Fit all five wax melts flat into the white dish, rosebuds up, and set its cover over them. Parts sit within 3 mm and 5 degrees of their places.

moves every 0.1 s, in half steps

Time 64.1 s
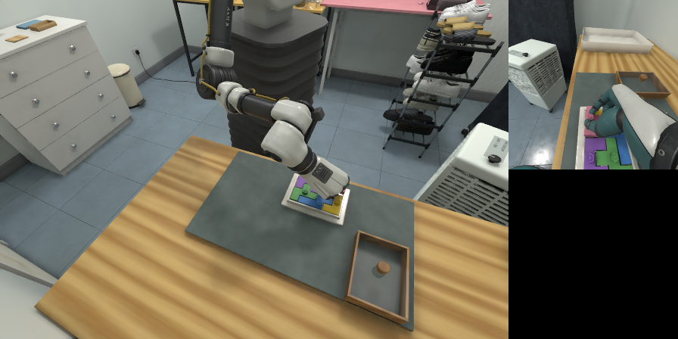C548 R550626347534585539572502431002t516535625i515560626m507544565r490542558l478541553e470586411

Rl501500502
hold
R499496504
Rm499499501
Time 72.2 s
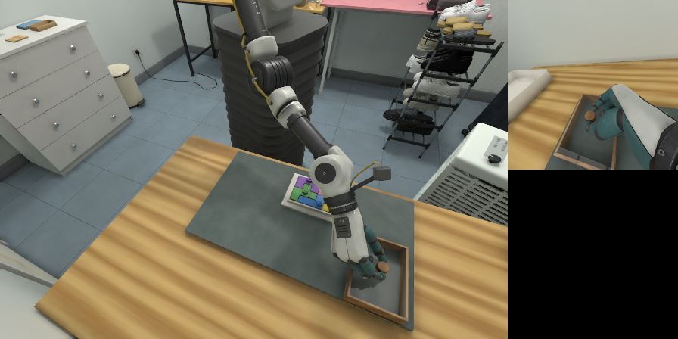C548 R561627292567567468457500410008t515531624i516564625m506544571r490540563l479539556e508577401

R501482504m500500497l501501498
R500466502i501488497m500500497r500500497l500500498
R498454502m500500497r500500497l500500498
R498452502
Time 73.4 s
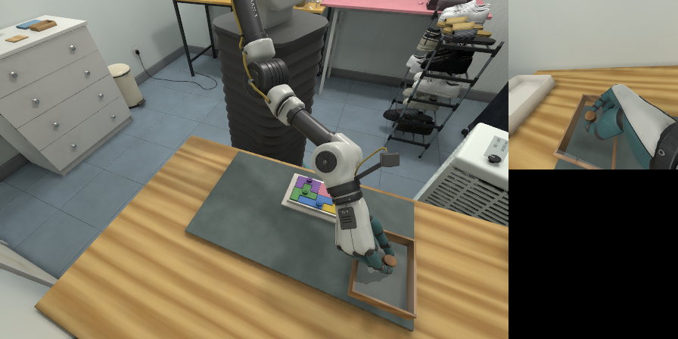C548 R561618292568567469458500409009t515531624i515564626m507545563r490541557l478541551e505579403

R482488531500474500500
R478488542500464500500
R474488549500454500500
R473488553500450500500
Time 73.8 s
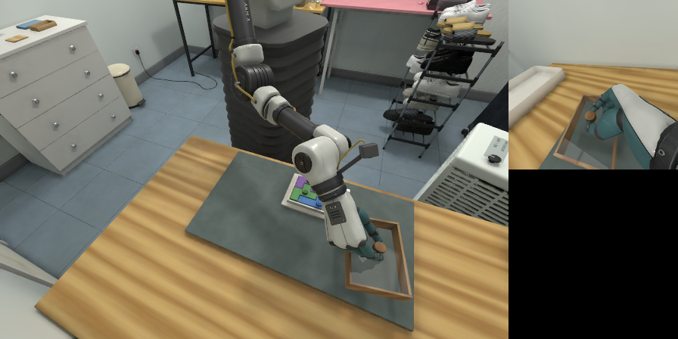C548 R558617298572567481474500403008t515531624i515564626m507545563r490542556l478541551e494583405

R474488557500446500500
R472490561500442500500
R471492564500440500500
R469494566500438500500
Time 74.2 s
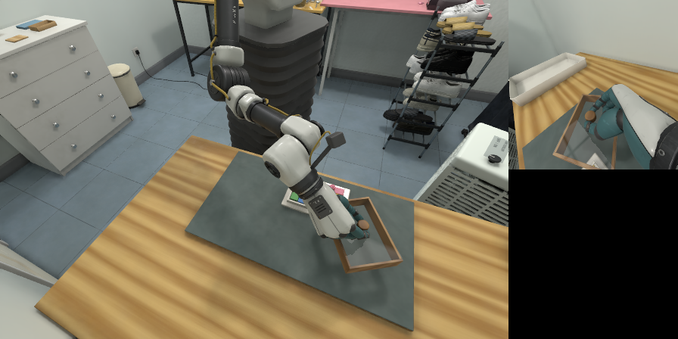C548 R553616310574567507509500400008t515531624i515564626m507545563r490542556l478541551e477582404

R468496568502434500500
R469494572502430500500
R467494573502430500500
R469494574500430500500
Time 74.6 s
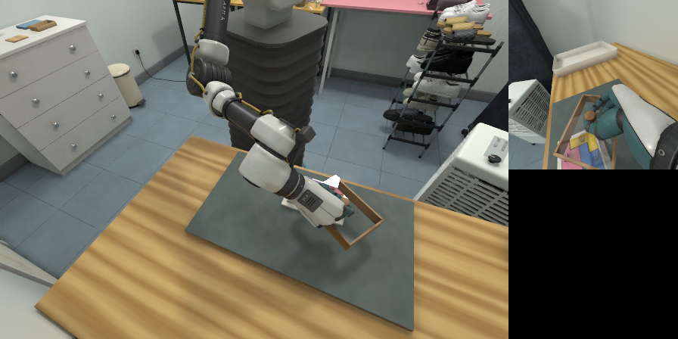C548 R547616324564567538550501413008t515531624i515564626m507545563r490542556l478541551e467576398

R469496572500432500500
R472496570500436502500
R477504556500448502500
R483514543500460502500
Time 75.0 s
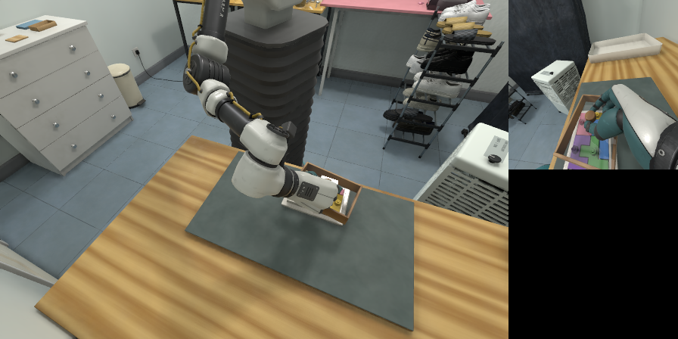C548 R540616339540568562584500445008t515531624i515564626m507545563r490542556l478541551e468573394

R490522527502476500500
R497522515502488500500
R499514506
hold
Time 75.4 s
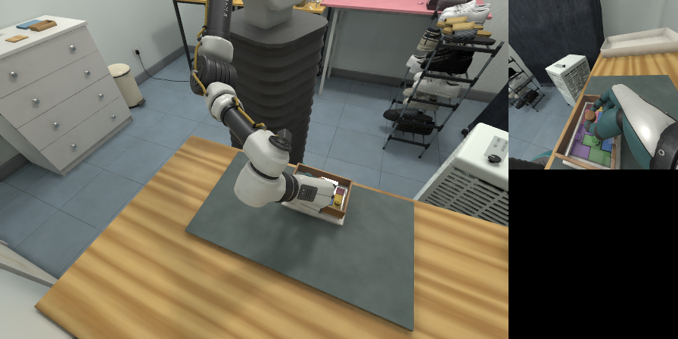C548 R538620343533567567589500455008t515531624i515564626m507545563r490542556l478541551e472573393

hold
hold
hold
R500498500498500498500
R500500500497498497500
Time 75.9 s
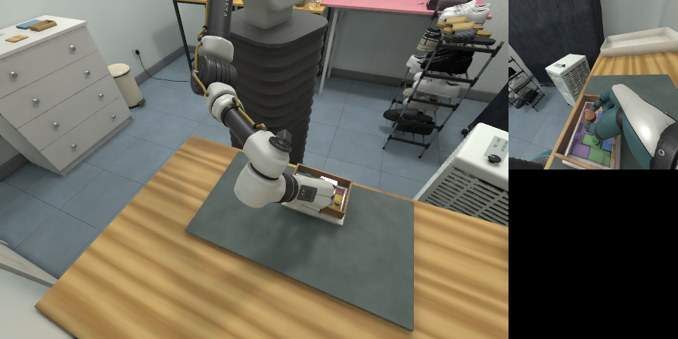C548 R538621342533567566589500455008t515531624i515564626m507545563r490542556l478541551e472573393

R498500500
R500500502
R498504502
R501506504
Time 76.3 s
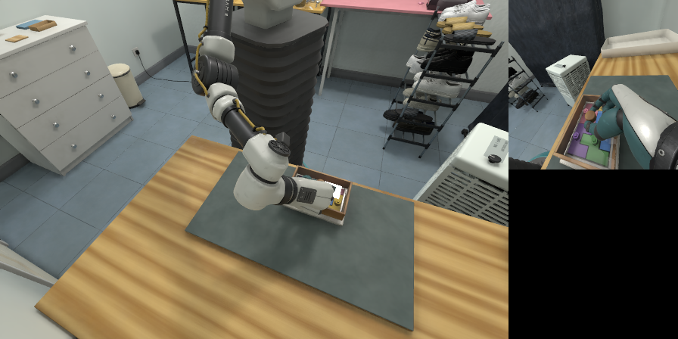C548 R538621342533567566590499456008t515531624i515564626m507545563r490542556l478541551e473573393

R499508504
R501508504
R498508502
R500504502
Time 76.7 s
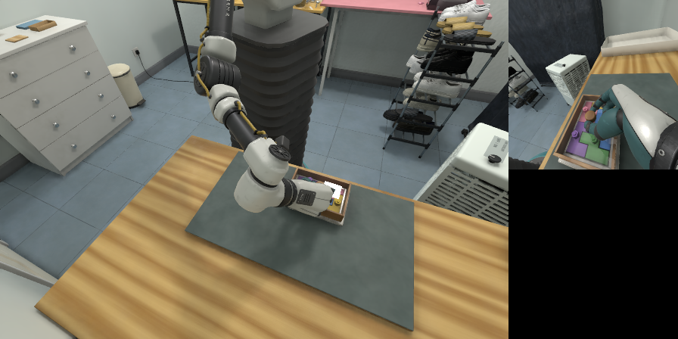C548 R538624342534567566590499456008t515531624i515564626m507545563r490542556l478541551e474573393

hold
hold
Rt501511497r500501500
Rt501505499i501494499
Rt500499500i500501500r500499500
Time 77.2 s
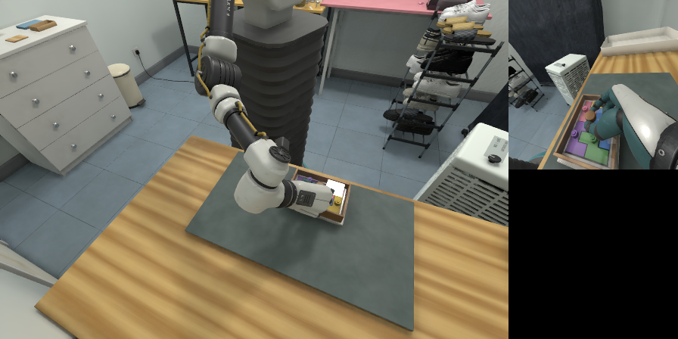C548 R538625342533567566590499456009t515530624i515564626m507545563r490543556l478541551e475573393

Rt500498500i500502500r500499500
Rt500496500i500504500
Rt500493500i500507500m500499503r500499502l500499501
Rt500494500i500505500m500499506r500499504l501497503
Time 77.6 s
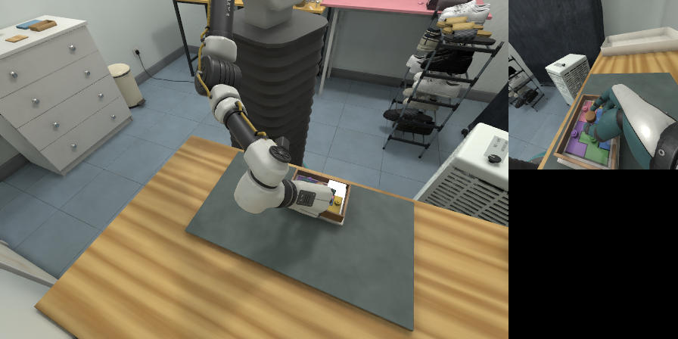C548 R538624342533567566590499456017t515525625i515570626m507544564r490541557l478541552e475573393

Rl500498505
Rt500499500m500500506r500500506
Rm500500506r500500505l500500502
Rr500500504l501500502
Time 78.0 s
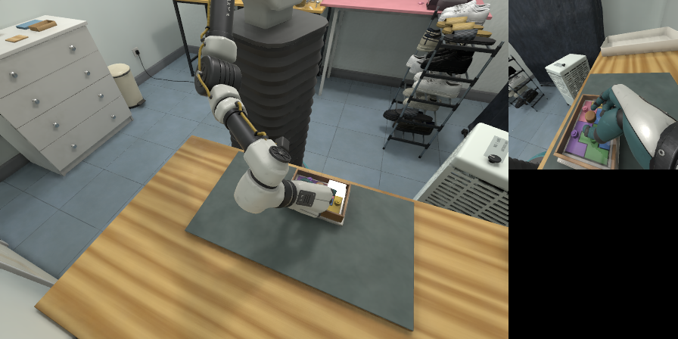C548 R538624342533567566590499456020t515522625i515572626m507544571r490540563l478539556e475573393

hold
Rr500500502l500500502
R500490502l500500502
R500484502
R498470502
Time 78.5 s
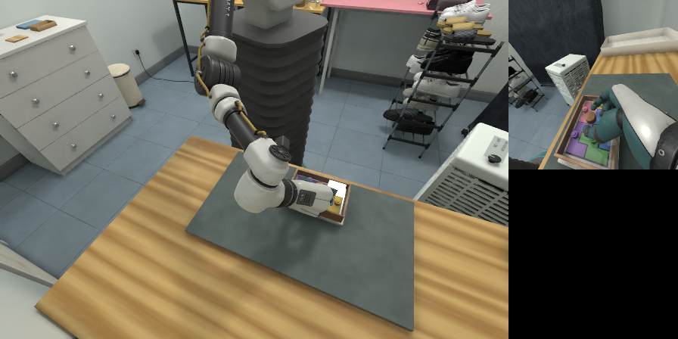C548 R538623342533567566590499456020t515522625i515572626m507544574r490540566l479539559e474573393

R498456502
R494432491
R487412476
R479404462
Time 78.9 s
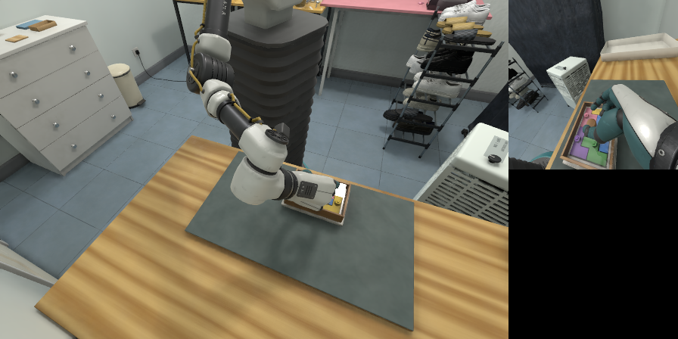C548 R537615341533567566590499456020t515522625i515572626m507544574r490540566l479539559e470570391

R476414456
R479438462
R483462471
R491480486
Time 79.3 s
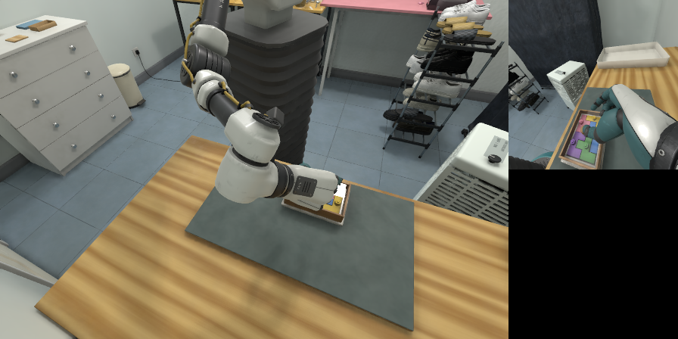C548 R533600332534567566590499456020t515522625i515572626m507544574r490540566l479539559e470564385

hold
hold
hold
hold
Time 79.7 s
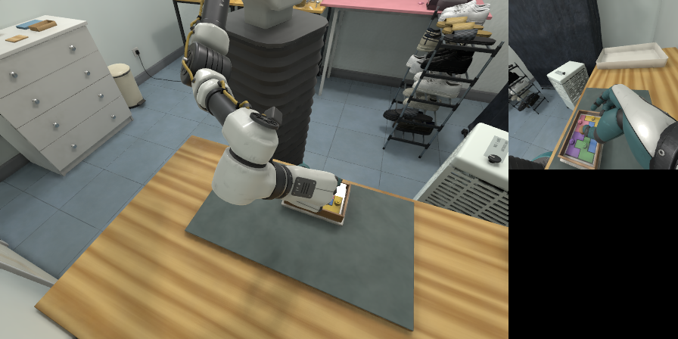C548 R532599331533567566590499456020t515522625i515572626m507544574r490540566l479539559e470563385

hold
hold
hold
hold
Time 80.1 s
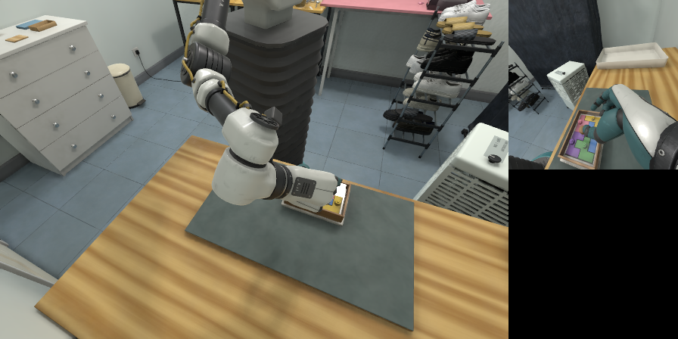C548 R532599331533567566590499456020t515522625i515572626m507544574r490540566l479539559e470563385

hold
hold
hold
hold
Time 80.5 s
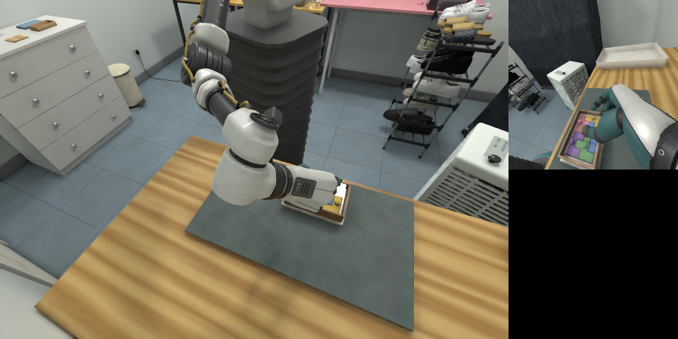C548 R532599331533567566590499456020t515522625i515572626m507544574r490540566l479539559e470563385

done
